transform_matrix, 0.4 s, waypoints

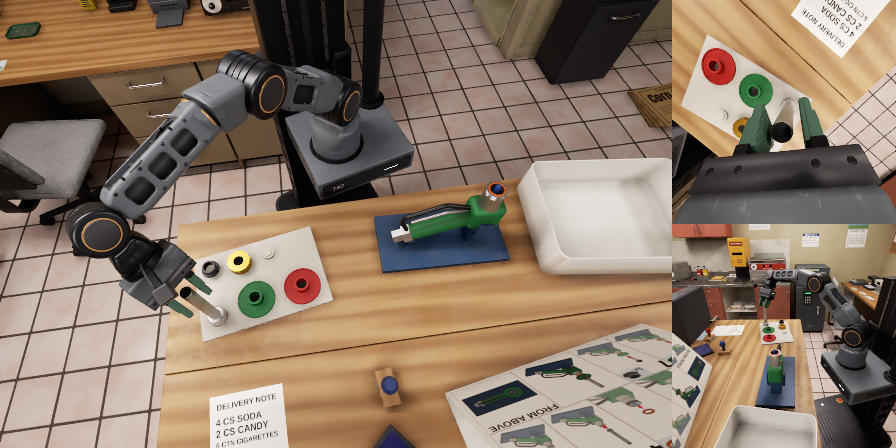R 451 -429 154, 41 28 -87, 57 -82 0, 36. Base. Camera 730 -246 741, -46 15 -87, 39 92 -5
matrix: 0.711 0.569 0.413 0.451 0.495 -0.822 0.282 -0.429 0.500 0.004 -0.866 0.154; gripper: 0.036
base: 0.000 0.000 0.000

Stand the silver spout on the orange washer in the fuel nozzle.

matrix: 0.712 0.567 0.414 0.451 0.493 -0.824 0.280 -0.429 0.500 0.004 -0.866 0.155; gripper: 0.011
